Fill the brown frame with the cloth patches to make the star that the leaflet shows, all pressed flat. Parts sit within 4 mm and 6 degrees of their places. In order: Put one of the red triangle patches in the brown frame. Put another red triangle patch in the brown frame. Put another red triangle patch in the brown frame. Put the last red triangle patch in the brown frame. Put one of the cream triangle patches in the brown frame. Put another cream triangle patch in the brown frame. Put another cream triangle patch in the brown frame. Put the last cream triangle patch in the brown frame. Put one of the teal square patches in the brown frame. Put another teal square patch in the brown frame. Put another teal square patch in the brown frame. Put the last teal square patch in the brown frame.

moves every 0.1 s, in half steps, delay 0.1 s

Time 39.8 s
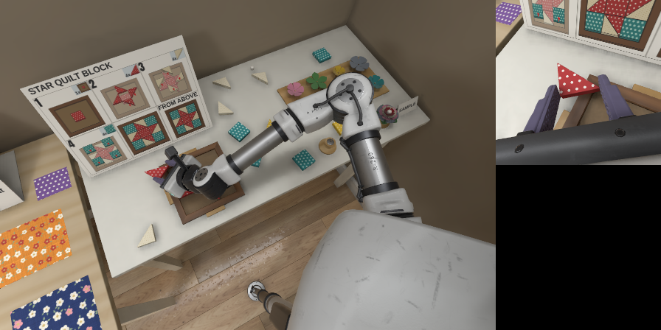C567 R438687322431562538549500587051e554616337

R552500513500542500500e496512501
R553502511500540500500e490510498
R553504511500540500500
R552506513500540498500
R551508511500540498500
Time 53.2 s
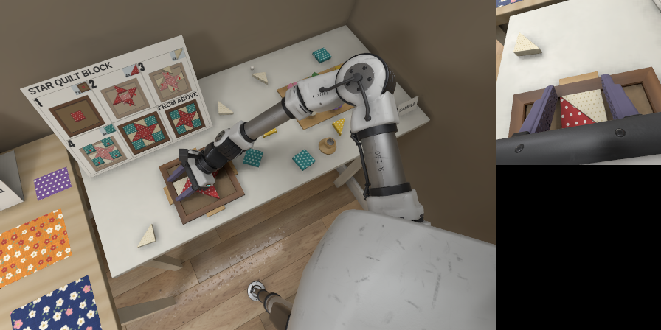C567 R446694309429559462453500588058e554598333

R513490529500500500460
R510492522500500500470
R503500507
R500508500
R500514500
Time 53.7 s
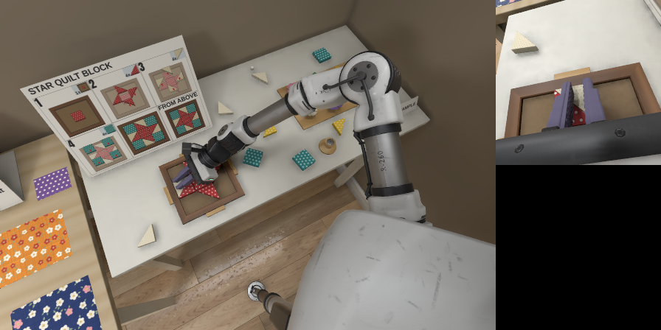C567 R448693313429559462453500588014e555596332

R500512500
hold
hold
R499490496500502500540
R496476489500502498540
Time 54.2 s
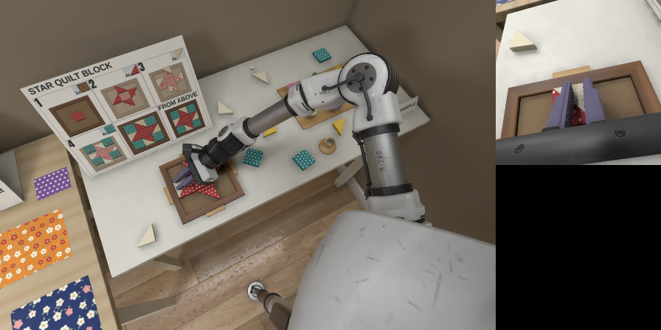C567 R448694313428558462453500588014e555598333

R487464469500504498540
R481464448500508498540
R474474426500512498540
R470482416502512498540
R467490409502514498500
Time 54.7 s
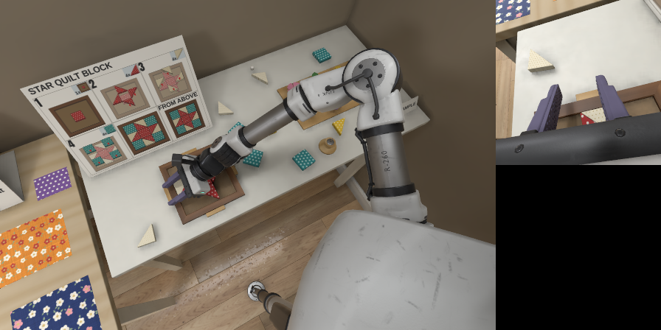C567 R443687300427560467459500591053e555594331

R469494411500514498500e486568520
R473500424500512498500e474560512
R476502439500510498500e470556507
R484510454500506498500
R489514470500504500500
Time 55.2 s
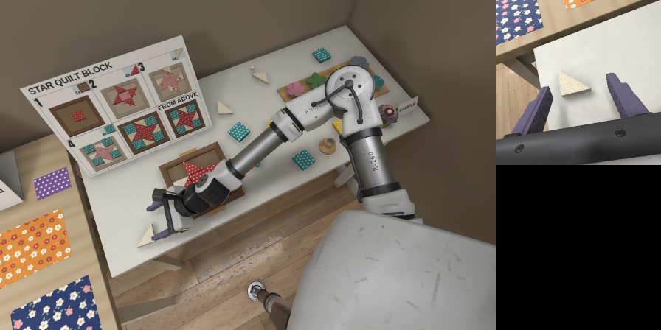C567 R436686280425561476469500595071e551609335

R495510485
hold
hold
R494514499500494500500
R486526498500490500500
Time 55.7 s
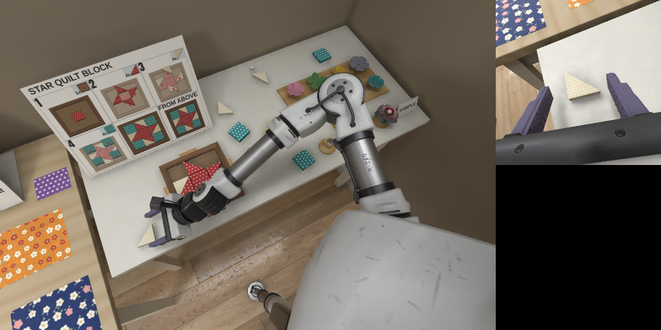C567 R435688277425561476470500595071e549615336

R486534498500492500500
R492534497500494500484
R498528498
R498520500
R500512500
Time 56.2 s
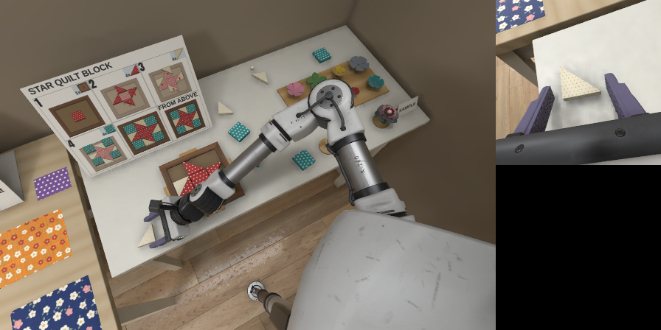C567 R432696277426561472465500593060e545620336

Re498496500
hold
R500500500500500500489
hold
hold
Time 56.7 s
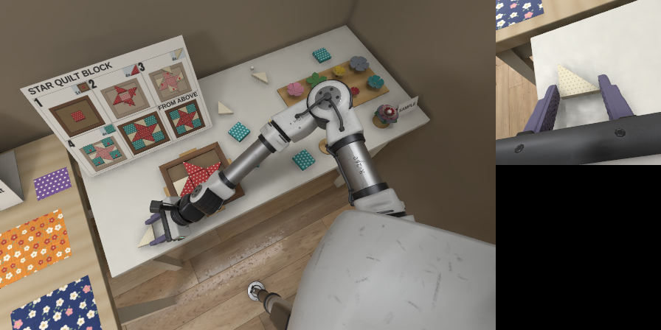C567 R432697277426561472465500594051e545620336

hold
R504482503500500500490
R510464512
R529454532500498500500
R550458551500496500500
R567468569500494500500
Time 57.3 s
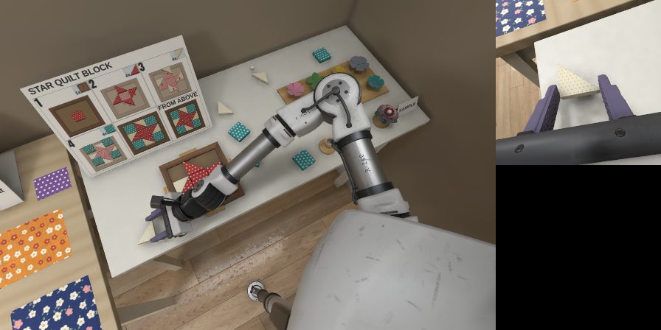C567 R435691280426561472464500593051e549613336

R576480578500494500500
R579488581500494500500
R581492581500494500500e553426475
R581496581500492498500e547438474
R579500581500492498500e543452477
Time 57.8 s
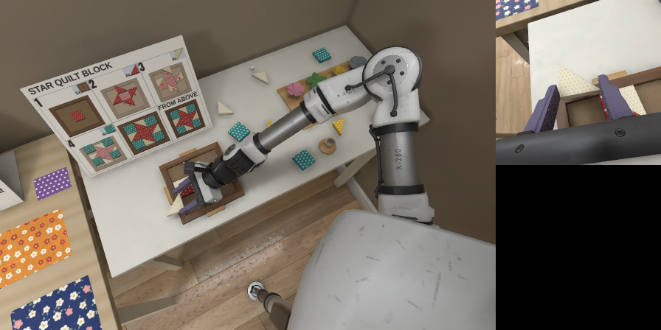C567 R453686297427561469460500592051e566592332

R579504581500494500500e538466482
R577506581500494500500e535474486
R570510573500494500500
R559516559
R541520542500498500500
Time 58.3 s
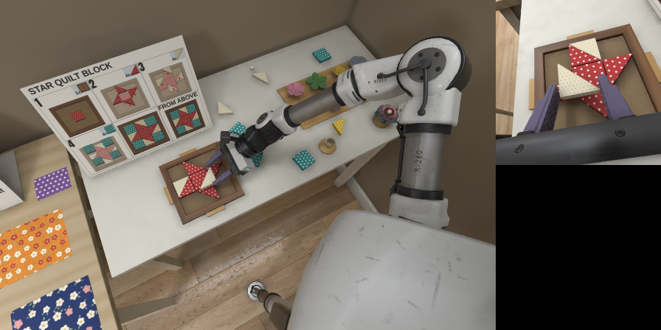C567 R475686320430561464454500589051e576583327

R526522527500498500500
R512516512
hold
R500502500500500498500
R498500500
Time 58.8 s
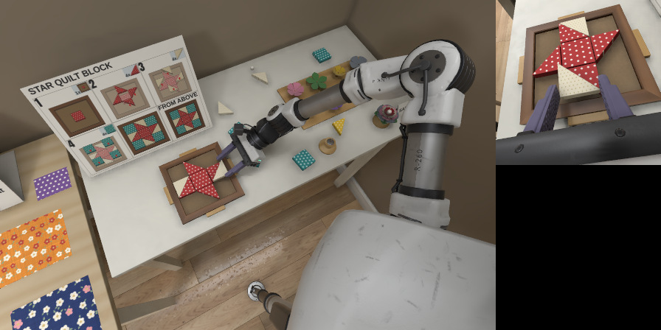C567 R482691327430561463453500588051e579586328

hold
R500500500500500500504
R500506500
R502510500
R500514500
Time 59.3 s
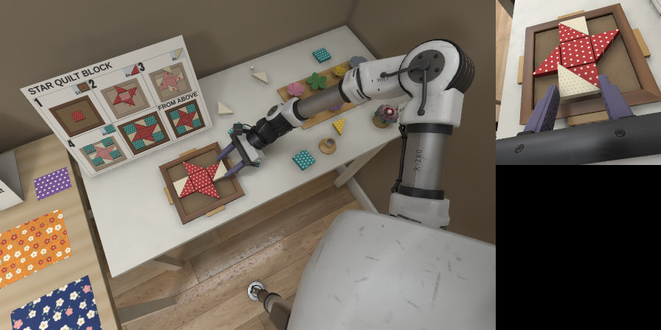C567 R482691327431562463453500588051e578586328

R500514502
R498512502
R498508502500500500510
R498504500500500500507
hold
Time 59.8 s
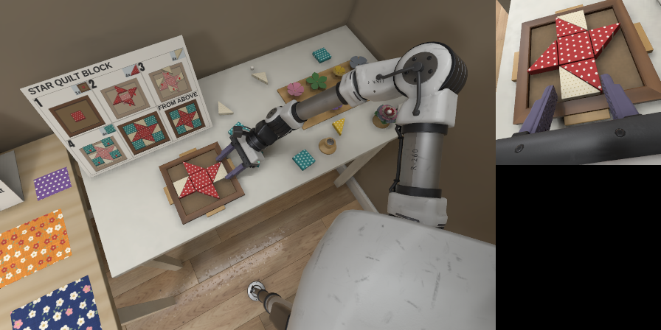C567 R482694327431562463453500588061e577588330

hold
hold
hold
hold
R492496486500500500460
R486492473500500500460
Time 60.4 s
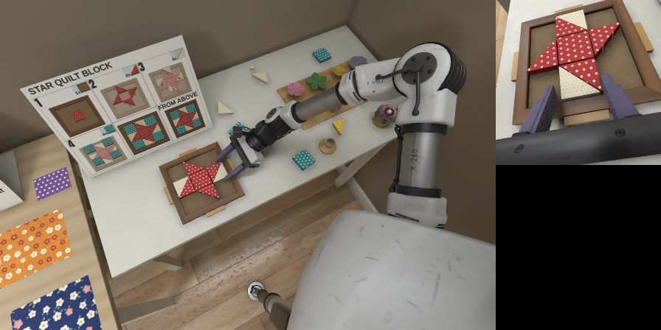C567 R481694327431562463453500588058e577589330

R490492476500500500470
R497498491
R500508500
R500514500
R500512500
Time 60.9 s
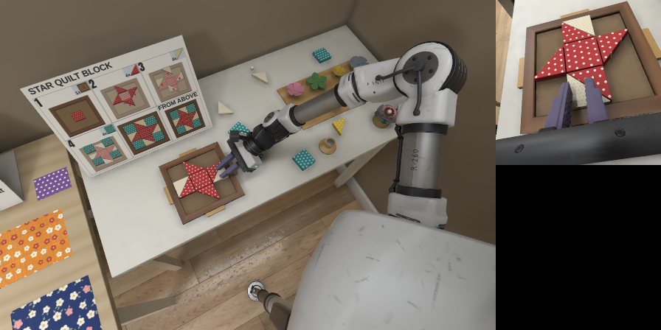C567 R480694323431562463453500588018e577588330

hold
hold
hold
hold
R501488508500504498540
R500472522500510498540
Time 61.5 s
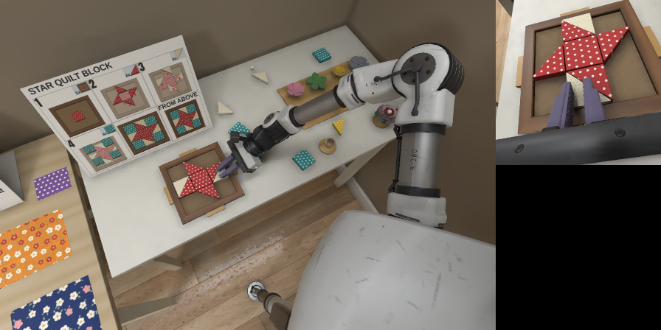C567 R480695323430561463453500588014e577589330

R498464544502520498540
R498468567503530496540
R500474581501536496540e522484490
R503482586501538496530e525494494
R507490587501540496500e523500496
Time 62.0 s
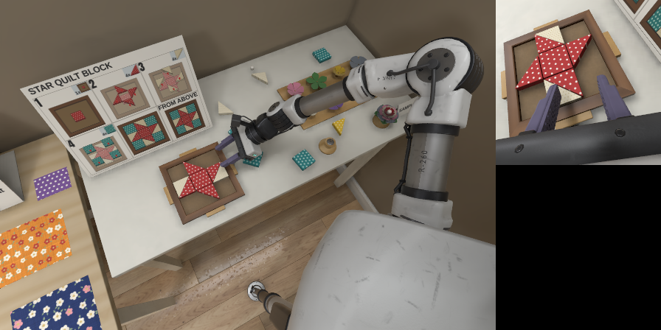C567 R479687336426564478472500596055e580583327

R507492585501540496500e517500497
R511492585501540496500e513500498
R513494586501538494500e508500499
R516498584501538494500e506502501
R518498584501540496500e502502500
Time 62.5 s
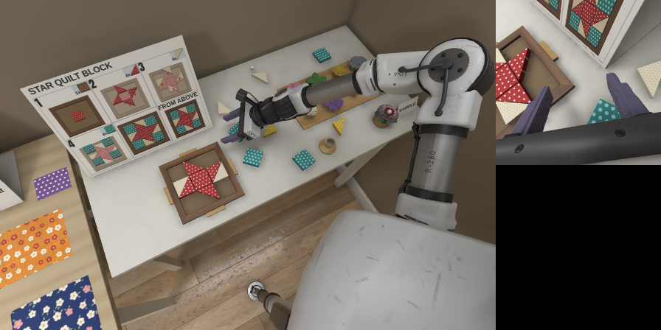C567 R482685359426567505507501600071e584583326

R522498583501540496500e500502500
R522498581499538496500e498502502
R525498579499538496500
R525498579499540496500
R527500578499540496500
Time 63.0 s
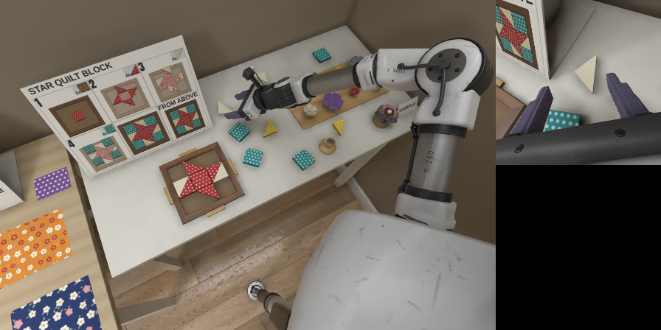C567 R488684381434570529541501591071e583583326

R529500578499538496500
R531500577499538496500e483506505
R534500575499540496500e492516509
R534502571497540495500e504526513
R535502569496538497500e511536518
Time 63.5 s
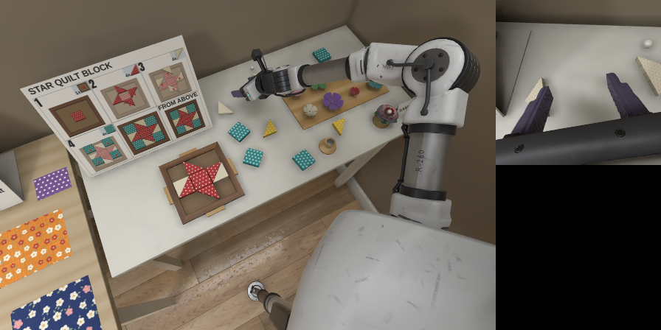C567 R496685401451573548570500571071e578584328

R537504567496538497500e519546522
R537504567498538498500e519554522
R537504565498538498500e515558521
R536508559496538497500e511560520
R529512546496530497500e507556517
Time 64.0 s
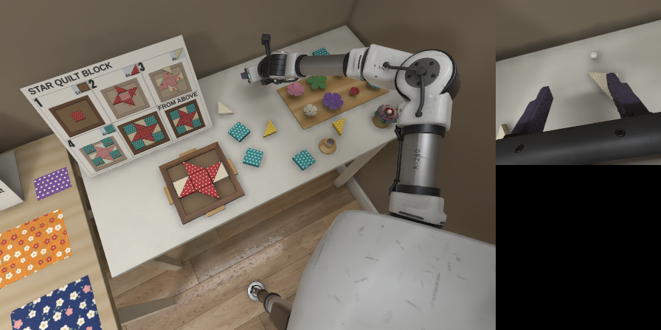C567 R505686419472575560591500542071e582597333

R520516534498522500500e504546513
R511510518500512500500e501526506
hold
R500500500
hold
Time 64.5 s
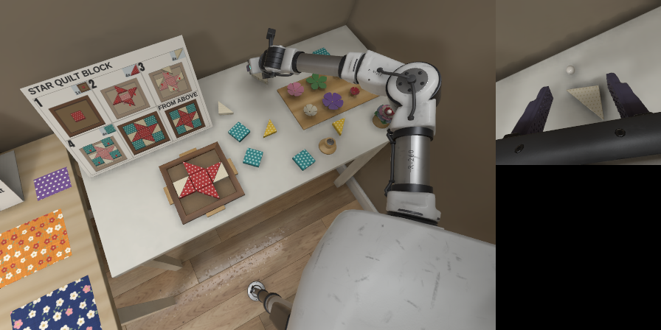C567 R510688426483577562597500526071e583606336

R500502502
R499514508500506500500
R498526512500510500500
R498536512500510500500
R501536508500506500484
